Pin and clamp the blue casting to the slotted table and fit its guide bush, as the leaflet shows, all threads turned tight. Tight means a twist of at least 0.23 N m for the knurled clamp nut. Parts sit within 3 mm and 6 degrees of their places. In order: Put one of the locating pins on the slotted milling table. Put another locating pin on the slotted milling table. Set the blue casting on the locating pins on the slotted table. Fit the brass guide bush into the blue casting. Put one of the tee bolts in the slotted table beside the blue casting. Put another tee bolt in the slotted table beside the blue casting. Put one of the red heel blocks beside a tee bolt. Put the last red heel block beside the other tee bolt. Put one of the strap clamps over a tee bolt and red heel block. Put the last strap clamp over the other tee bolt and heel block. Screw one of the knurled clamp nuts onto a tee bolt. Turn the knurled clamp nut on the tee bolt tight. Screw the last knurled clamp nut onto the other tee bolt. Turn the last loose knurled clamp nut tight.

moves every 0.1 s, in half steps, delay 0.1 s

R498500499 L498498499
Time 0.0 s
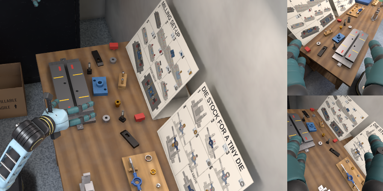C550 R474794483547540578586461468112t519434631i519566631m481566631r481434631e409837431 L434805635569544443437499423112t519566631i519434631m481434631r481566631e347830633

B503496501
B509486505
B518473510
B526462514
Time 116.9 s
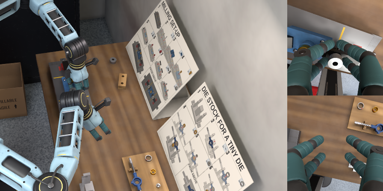C550 R495835495537590521551499414038t519473631i519527631m481527631r481473631e466792408 L469858558500600500548500412002t519510631i519491631m481480630r481520630e415786611

L499500474500648500500e520498486
L495500474501650498500e514494488
L489500475498650499500e510494492
L485500478498650499500e505494496
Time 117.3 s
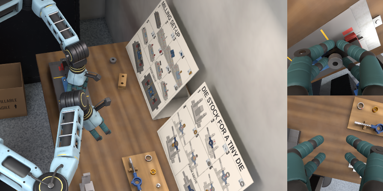C550 R495835495537590521551499414038t519473631i519527631m481527631r481473631e466792408 L469858554500600501463501407002t519510631i519491631m481480630r481520630e418786608

L481500482500648500500
L478500487500648500500
L475500492500648500500
L473500498499650502500
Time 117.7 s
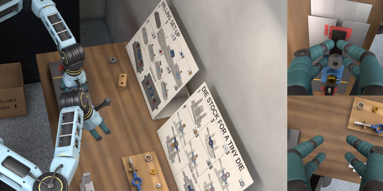C550 R495835495537590521551499414038t519473631i519527631m481527631r481473631e466792408 L466858550501600500402501480002t519510631i519491631m481480630r481520630e419785608

L473500503500650500500
L475500506500640500500
L483500506500600500500
hold
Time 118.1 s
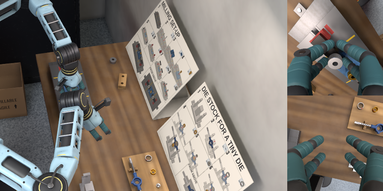C550 R495835495537590521551500414038t519473631i519527631m481527631r481473631e466792408 L462858551501600500414501551002t519510631i519491631m481480630r481520630e417785610

L495498501502518501500
hold
hold
hold
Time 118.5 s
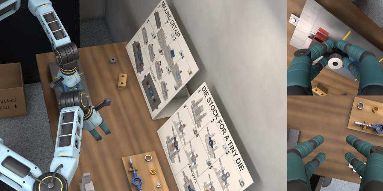C550 R495835495537590521551499414038t519473631i519527631m481527631r481473631e466792408 L462858551500600500422500563002t519510631i519491631m481480630r481520630e416785610

Li500499500m500491500r500507500
Lm500489499r500511499
hold
Lm500494500r500506500
Lm500501501r500499501
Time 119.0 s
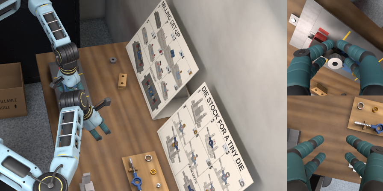C550 R495835495537590521551499414038t519473631i519527631m481527631r481473631e466792408 L461858551500600500422500563003t519510631i519491631m481472630r481528630e416785610

Lm500503501r500496501
Lm500504501
L498500499
hold
hold
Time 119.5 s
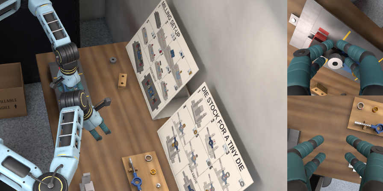C550 R495835495537590521551499414038t519473631i519527631m481527631r481473631e466792408 L462858551500600500422500563003t519510631i519490631m481474631r481526631e416785610

hold
L505496499498452499500e505494496
L514494496498402499500
L521494496498366499500
L523498497500354500500
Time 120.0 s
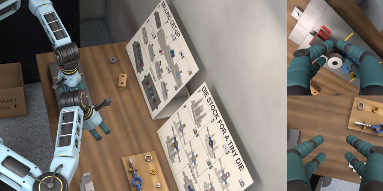C550 R495835495537590521551499414038t519473631i519527631m481527631r481473631e466791408 L463857551500600500410500544003t519510631i519490631m481474631r481526631e417785610

L522500502500352500500
L519500507500350500500e507502495
L517498510498352499500e503500499
L514498515499352497500e497498501
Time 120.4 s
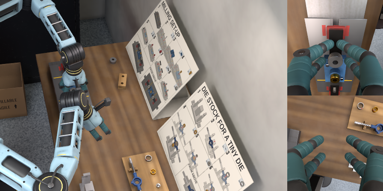C550 R495835495537590521551499414038t519473631i519527631m481527631r481473631e466791408 L467857551500600500409500460003t519510631i519490631m481474631r481526631e419786608

L510498518501352498500e498502503
L507498523501350498500e493502505
L503498523500350500500e490502508
L497500524500350500500e487500511
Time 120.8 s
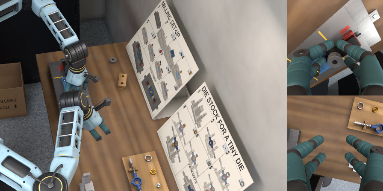C550 R495835495537590521551499414038t519473631i519527631m481527631r481473631e466791408 L469857554500600500473500404003t519510631i519490631m481474631r481526631e418786609

L491500523500352500500
L486500520500352500500
L482500515500352500500
L480498514500352500500
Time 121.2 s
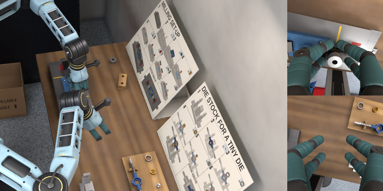C550 R495835495537590521551500414038t519473631i519527631m481527631r481473631e466792408 L469857558500600500557500418003t519510631i519490631m481474631r481526631e415786611

L478498510500350500500
L476498505502350501500e488502509
L475500499502350501500e491498507
L475500495500352500500e493498505
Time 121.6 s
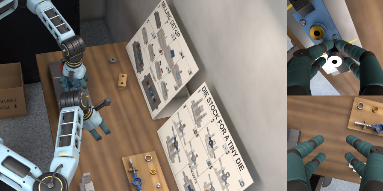C550 R495835495537590521551499414038t519473631i519527631m481527631r481473631e466792408 L465857560500600500600500492003t519510631i519490631m481474631r481526631e412787613

L477500489500352500500e496502502
L479498485499352502500e501506498
L483498481499350502500e504508498
L489500480499350502500e507508495
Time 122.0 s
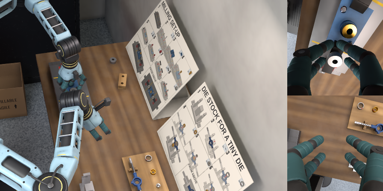C550 R495835495537590521551499414038t519473631i519527631m481527631r481473631e466792408 L462857558500600500570500571003t519510631i519490631m481474631r481526631e411787614

L493500477500350500500e511506493
L497500477500360500500e511506493
L498498483500400500500e511500493
Le507500495
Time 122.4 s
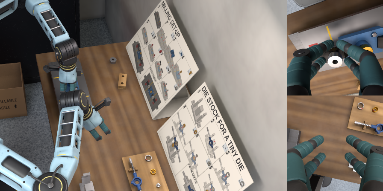C550 R495835495537590521551499414038t519473631i519527631m481527631r481473631e466792408 L460857555500600500491500600003t519510631i519490631m481474631r481526631e413788613

hold
hold
hold
hold
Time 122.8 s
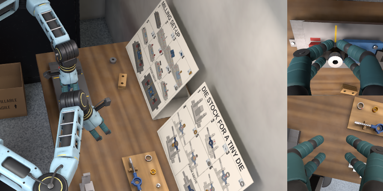C550 R495835495537590521551499414038t519473631i519527631m481527631r481473631e466792408 L460857554500600500468500595003t519510631i519490631m481474631r481526631e413788612

Lm500509501r500492502
Lm500517495r500483495
Lm500517495r500483495
Lm500517494r500483494
Lm500517494r500483494
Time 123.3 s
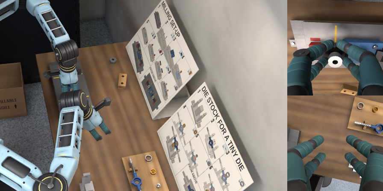C550 R495835495537590521551499414038t519473631i519527631m481527631r481473631e466792408 L460857554500600500468500595003t519510631i519490631m481480631r481521631e413788612

hold
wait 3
L498498508500548500500
L495498516500596500500
L498500522500634500500
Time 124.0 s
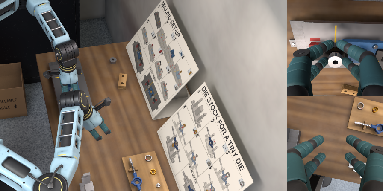C550 R495835495537590521551499414038t519473631i519527631m481527631r481473631e466792408 L460857554499600500481500598003t519510631i519490631m481480631r481520631e413788613

L503500523501646498500e489496507
L508500521501648498500e495490504
L512498519500648500500
L517498515500648500500
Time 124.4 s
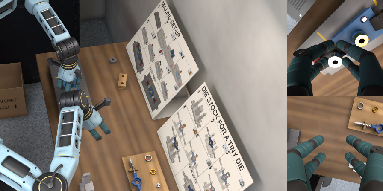C550 R495835495537590521551499414038t519473631i519527631m481527631r481473631e466791408 L461857558500600500552500585003t519510631i519490631m481480631r481520631e411787614

L520498509500650500500
L520498505501650498500
L521498500501650498500e515496490
L522498494501650498500e515494490
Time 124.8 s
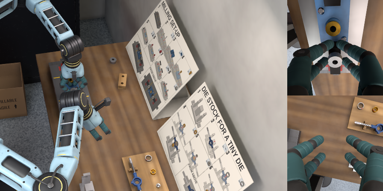C550 R495835495537590521551499414038t519473631i519527631m481527631r481473631e466792408 L464857560499600500599501514003t519510631i519490631m481480631r481520631e412787613

L519498491499650497500e519494488
L516500484498648499500e520496486
L513498482498648499500
L510498478501648498500
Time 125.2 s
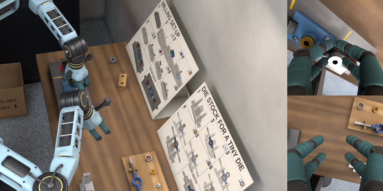C550 R495835495537590521551499414038t519473631i519527631m481527631r481473631e466792408 L468857559500600500574500433003t519510631i519490631m481480631r481520631e415786611

L504498477499650497500
L500498477499650497500
L494498475498650499500
L490500478500648500500e510496494
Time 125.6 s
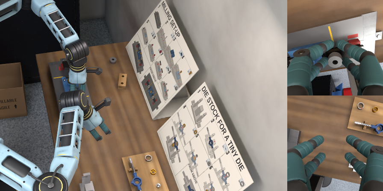C550 R495835495537590521551499414038t519473631i519527631m481527631r481473631e466791408 L470857555500600500495500400003t519510631i519490631m481480631r481520631e418786609

L484500479500648500500e507492492
L481498484500648500500
L478498487500650500500
L476498493500650500500
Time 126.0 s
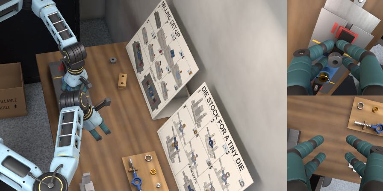C550 R495835495537590521551499414038t519473631i519527631m481527631r481473631e466792408 L468857551501600500420501440003t519510631i519490631m481480631r481520631e419785608

L473500498500648500500
L475500504500648500500
L477500507502640501500
L483498506502600501500e496494502
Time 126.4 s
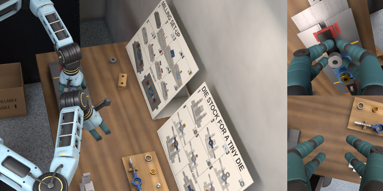C550 R495835495537590521551500414038t519473631i519527631m481527631r481473631e466792408 L463858551501600499406501534003t519510631i519490631m481480631r481520631e416785610

Re501496498 L491498504502554501500e499492502
hold
hold
hold
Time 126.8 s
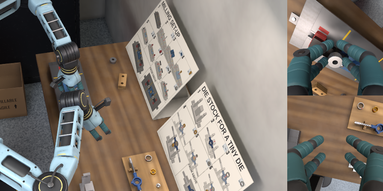C550 R495835495537590521551499414038t519473631i519527631m481527631r481473631e466791407 L462858552500600500422500563003t519510631i519490631m481480631r481520631e416784610

hold
Lm500493500r500507500
Lm500489500r500511500
hold
hold
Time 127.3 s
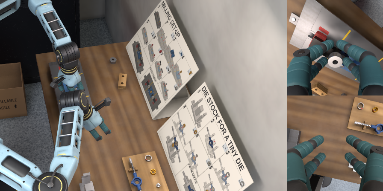C550 R495835495537590521551500414038t519473631i519527631m481527631r481473631e466791407 L462857552500600500422500563003t519510631i519490631m481476631r481524631e416784610

Lm500501500r500499500
Lm500504500r500496500
hold
hold
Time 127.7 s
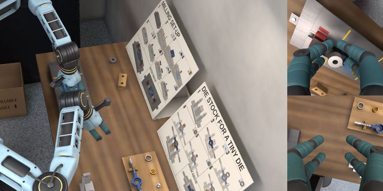C550 R495835495537590521551500414038t519473631i519527631m481527631r481473631e466791407 L462857552500600500422500563003t519510631i519490631m481474631r481527631e416784610

hold
L505500496500450500500
L511500493500402500500
L518500492500364500500
L521498496500354500500
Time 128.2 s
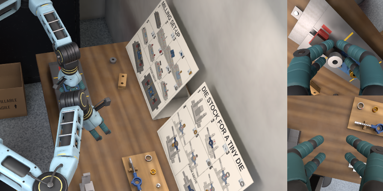C550 R495835495537590521551499414038t519473631i519527631m481527631r481473631e466791407 L463858551500600500410500543003t519510631i519490631m481474631r481526631e417785610

L521498500500352500500e509502493
L519498507498352499500e505500496
L517500510499352497500e505500496
Re501508503 L514500515501352498500e500502500
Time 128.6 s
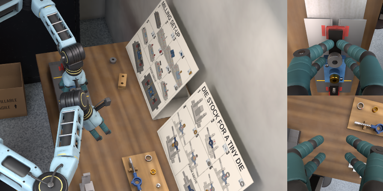C550 R495835495537590521551499414038t519473631i519527631m481527631r481473631e466791408 L467857551499600500409499459003t519510631i519490631m481474631r481526631e419785608

L512500519500352500500e498504503
L507498523500350500500e491502507
L503498523500350500500e490502508
L496498523500350500500e488502509
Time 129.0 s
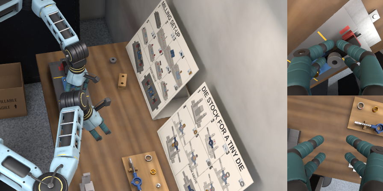C550 R495835495537590521551500414038t519473631i519527631m481527631r481473631e466792408 L469858554500600499473499404003t519510631i519490631m481474631r481526631e418786609

L491498523500352500500e487502511
L488500521500352500500e484502511
L483500518502352501500e486502512
L480500514502350501500e484502511
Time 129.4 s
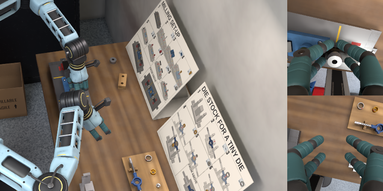C550 R495835495537590521551500414038t519473631i519527631m481527631r481473631e466792408 L469857558500600499557499418003t519510631i519490631m481474631r481526631e415786611

L476498509502350501500e485502510
L475498504500352500500e485502510
L475500499500352500500e489504507
L475500495500352500500e493504505
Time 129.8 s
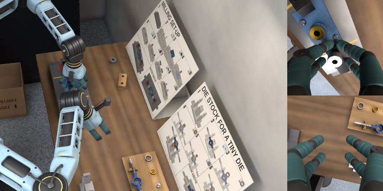C550 R495835495537590521551500414038t519473631i519527631m481527631r481473631e466792408 L465857560500600500600500492003t519510631i519490631m481474631r481526631e412786613

L478500490499350502500e496504502
L479498485499350502500
L483498481499350502500
L487500479499352502500
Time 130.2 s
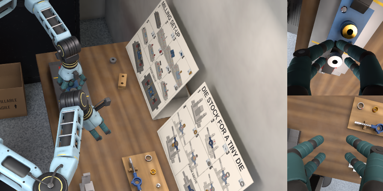C550 R495835495537590521551499414038t519473631i519527631m481527631r481473631e466792408 L462857558500600500570500572003t519510631i519490631m481474631r481526631e411787614

L493500477500352500500
L497500477500360500500e516506489
L498498483500400500500e511500493
L498498492500446500500
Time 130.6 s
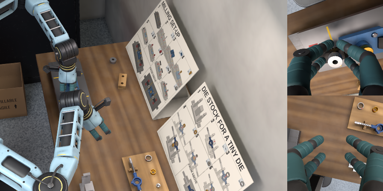C550 R495835495537590521551499414038t519473631i519527631m481527631r481473631e466792408 L460858555500600500491500600003t519510631i519490631m481474631r481526631e412788613

hold
L498500499
hold
hold
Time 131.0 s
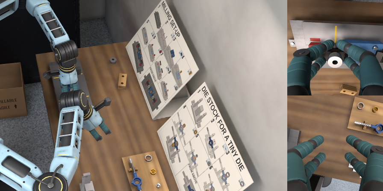C550 R495835495537590521551499414038t519473631i519527631m481527631r481473631e466792408 L460857554500600500467500595003t519510631i519490631m481474631r481526631e413788612

Lm500508501r500492501
Lm500517495r500483495
Lm500517495r500483495
Lm500517494r500483494
Lm500517494r500483494
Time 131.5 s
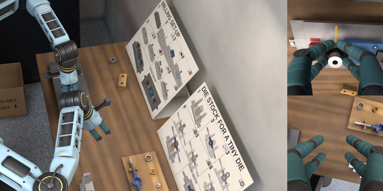C550 R495835495537590521551499414038t519473631i519527631m481527631r481473631e466792408 L460858554500600500468500595003t519510631i519490631m481480631r481520630e413788612

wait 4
L498498508500548500500
L495498516500598500500
L498498522500634500500
L503498523500646500500e491492507
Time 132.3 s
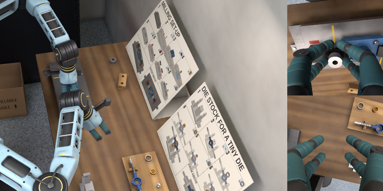C550 R495835495537590521551499414038t519473631i519527631m481527631r481473631e466792408 L460858555500600500490500600003t519510631i519490631m481480631r481520630e413788613

L508498521500648500500e496490502
L512498519500650500500e500492500
L515498514501650498500e503492499
L517498510499650497500
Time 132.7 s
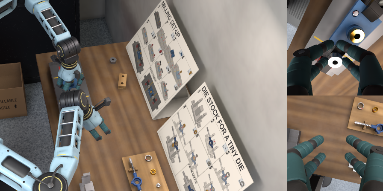C550 R495835495537590521551499414038t519473631i519527631m481527631r481473631e466792408 L462858559499600500569501572003t519510631i519490631m481480631r481520630e411787614

L520498505499648497500
L521498500501648498500
L522498494501648498500
L519498491501650498500
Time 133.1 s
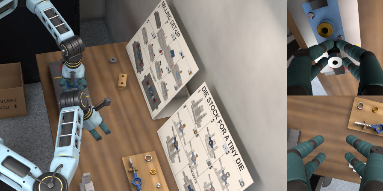C550 R495835495537590521551499414038t519473631i519527631m481527631r481473631e466792408 L465858560500600500600500493003t519510631i519490631m481480631r481520630e412787613

L518498485498650499500e519496488
L513498482498650499500e520494486
L508498479498650499500e518494485
L504498477499650497500e518498485
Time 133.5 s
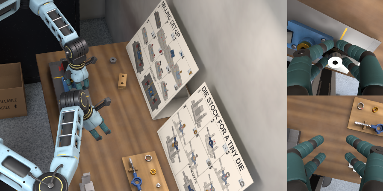C550 R495835495537590521551499414038t519473631i519527631m481527631r481473631e466792408 L469858558499600500558500418003t519510631i519490631m481480631r481520630e416786611

L500498477499648497500e514498488
L495498476499648497500
L490498478500648500500
L484498479500650500500
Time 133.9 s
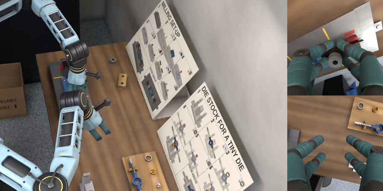C550 R495835495537590521551499414038t519473631i519527631m481527631r481473631e466792408 L469858554500600500464500407003t519510631i519490631m481480631r481520630e418786608

L480498483500650500500
L478498487500648500500
L475498492500648500500e496496502
L474498496500648500500e491494507
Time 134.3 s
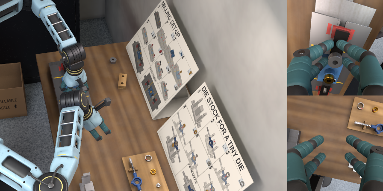C550 R495835495537590521551499414038t519473631i519527631m481527631r481473631e466792408 L467858551500600500409500459003t519510631i519490631m481480631r481520630e418786608

L475498504499650502500e491492507
L477498507499640502500e487494511
L483498506500600500500
L489498503500554500500
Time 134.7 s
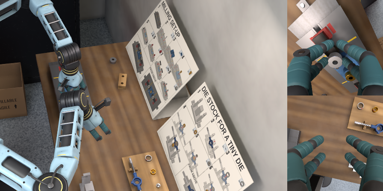C550 R495835495537590521551500414038t519473631i519527631m481527631r481473631e466792408 L463858551500600499410500543003t519510631i519490631m481480631r481520630e417785610

L495498501
hold
hold
hold
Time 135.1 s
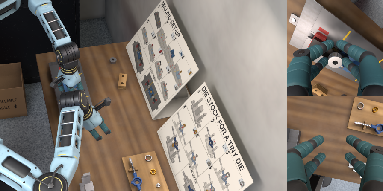C550 R495835495537590521551499414038t519473631i519527631m481527631r481473631e466792408 L462858552500600499422500563003t519510631i519490631m481480631r481520630e416785610

Lm500490500r500507500
Lr500511499
Lm500490499
Lr500507500
Lm500501500r500499501
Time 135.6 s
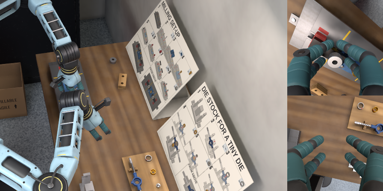C550 R495835495537590521551499414038t519473631i519527631m481527631r481473631e466792408 L462858552500600499422500563003t519510631i519490631m481472631r481528630e416784610

Lm500503501r500496501
Lm500504501
hold
hold
hold
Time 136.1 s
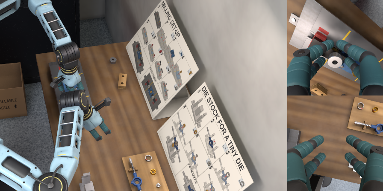C550 R495835495537590521551499414038t519473631i519527631m481527631r481473631e466792408 L462858552500600499422500563003t519510631i519490631m481474631r481526631e416784610

L505500496500450500500
L514500492503402499500
L520500493503364499500
L524498495501354498500
